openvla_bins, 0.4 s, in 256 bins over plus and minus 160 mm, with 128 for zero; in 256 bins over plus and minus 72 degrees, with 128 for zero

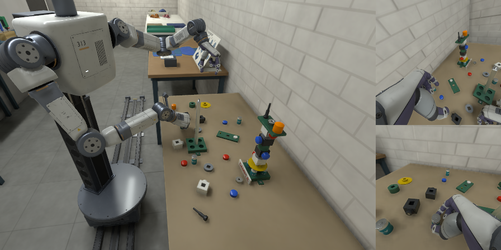R -32 -10 1088, -6 36 93, 100 -3 8, 11, tips 15 29 125, 15 66 126, 6 44 75, -10 40 66, -22 39 60. L 108 -273 972, -13 93 34, -93 -24 28, 39, tips 15 -10 125, 15 -84 125, 6 -44 75, -10 -40 67, -21 -39 60. Base. Camera 669, 3 -81 -59

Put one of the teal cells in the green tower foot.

128 115 118 128 128 128 0 130 147 122 130 113 122 128 128 125 128 128 124 129 128 126 128 128 128 128 128 128 105 128 128 128 128 128 128 128 128 128 128 128 128 128 128 128 128 128 128
